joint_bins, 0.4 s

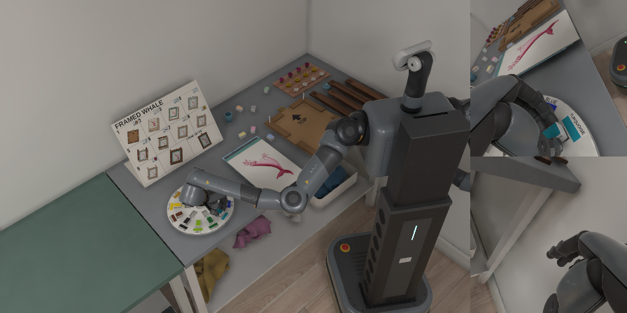R joints -43 21 -41 135 -43 -67 63, 291 -171 729, 1 1 -100, 92 -39 1, 96, tips 17 -13 122, 29 106 123, 6 107 125, -18 107 121. L joints -46 46 67 78 98 -106 -96, 44 688 839, -1 0 -100, -75 66 0, 15, tips 17 -30 123, 25 -63 124, 6 -62 124, -13 -42 57. Torso joints 600. Base. Camera -1047 619 2252, 69 -1 -72, -12 -99 -10

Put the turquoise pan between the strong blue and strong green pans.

128 128 128 128 128 128 128 255 128 128 128 128 128 128 128 128 128 128 128 128 129 128 126 126 127 129 126 1 128 128 128 128 128 128 128 128 128 128 128 128 128 128 128 128
